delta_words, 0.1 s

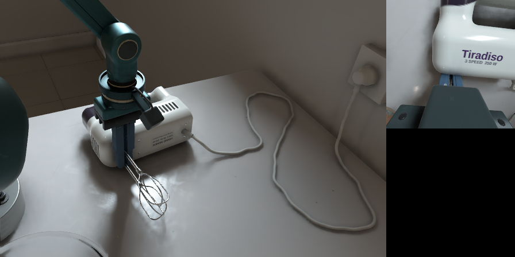R -81 501 503, -1 100 2, 83 0 56, 5. Camera 534, 6 64 77, 100 -9 0

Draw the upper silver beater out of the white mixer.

R right 0 tipaway 2 tipleft 1 close 2
